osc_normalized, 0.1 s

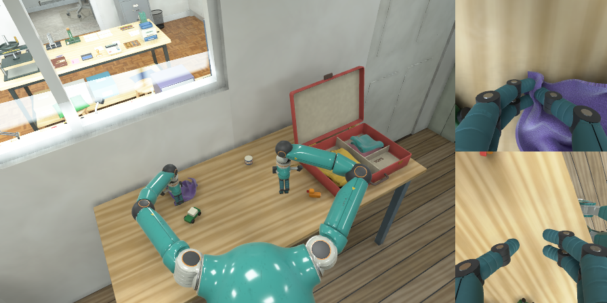R 470 -174 226, 0 0 -100, -100 1 0, 29, tips 0 -24 145, 12 23 147, -12 22 146. L 623 355 19, 0 1 -100, 90 43 1, 0, tips 0 13 145, 12 -3 147, -12 -3 146. Base. Camera -478 44 1334, 74 1 -67, -7 -99 -9

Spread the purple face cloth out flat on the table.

[0.000, 0.000, 0.000, 0.000, 0.000, 0.000, 0.54, 0.000, 0.000, 0.000, 0.000, 0.000, 0.000, 0.000, 0.000, 0.000, 0.009, -0.004, 0.043, 0.000, 0.000, 0.000, 1.00, 0.000, 0.000, 0.000, 0.000, 0.000, 0.000, 0.000, 0.000, 0.000, 0.000, 0.000, 0.000]
